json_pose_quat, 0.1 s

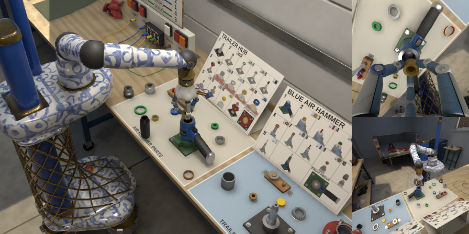R 334 -410 177, 1 -1 -100, -100 -6 -1, 27, tips 0 -20 146, 20 12 146, -19 11 146. Base. Camera -378 -1334 1231, 43 60 -68, 81 -58 0
{"arm": {"position": [0.334, -0.410, 0.177], "rotation": [0.001, -0.729, 0.684, -0.006], "gripper": 0.027, "thumb": [0.000, -0.020, 0.146], "index": [0.020, 0.012, 0.146], "middle": [-0.019, 0.011, 0.146]}, "base": [0.000, 0.000, 0.000]}

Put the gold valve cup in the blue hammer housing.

{"arm": {"position": [0.337, -0.411, 0.172], "rotation": [0.001, -0.730, 0.684, -0.007], "gripper": 0.013, "thumb": [0.000, -0.004, 0.139], "index": [0.001, 0.000, 0.136], "middle": [-0.001, 0.000, 0.136]}}
